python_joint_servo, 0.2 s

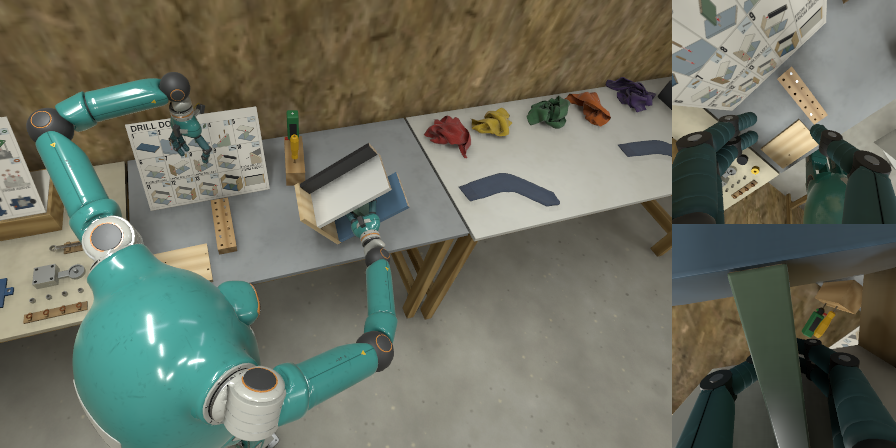R joints 64 30 -61 62 7 18 -65, 667 49 182, 55 83 -1, -71 47 -53, 9, tips 0 -14 144, 12 11 146, -12 13 146. L joints 105 104 -86 108 -70 94 -49, 362 436 303, 0 0 -100, 28 -96 0, 58, tips 0 38 146, 12 -37 147, -12 -37 147. Torso joints 487. Base. Camera -58 -442 1235, 46 36 -81, 68 -73 7
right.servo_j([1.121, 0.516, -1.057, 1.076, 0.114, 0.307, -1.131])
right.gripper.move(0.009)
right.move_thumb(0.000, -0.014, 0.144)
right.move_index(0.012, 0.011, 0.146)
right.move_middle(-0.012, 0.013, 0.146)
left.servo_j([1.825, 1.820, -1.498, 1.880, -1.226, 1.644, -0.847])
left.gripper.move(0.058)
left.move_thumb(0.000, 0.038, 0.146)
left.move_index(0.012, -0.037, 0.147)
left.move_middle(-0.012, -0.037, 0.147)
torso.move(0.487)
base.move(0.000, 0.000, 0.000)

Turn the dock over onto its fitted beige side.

right.servo_j([1.114, 0.517, -1.031, 1.084, 0.044, 0.311, -1.234])
right.gripper.move(0.000)
right.move_thumb(0.000, 0.025, 0.116)
right.move_index(0.012, -0.022, 0.126)
right.move_middle(-0.012, -0.023, 0.125)
left.servo_j([1.822, 1.820, -1.501, 1.882, -1.226, 1.642, -0.847])
left.move_middle(-0.012, -0.036, 0.147)
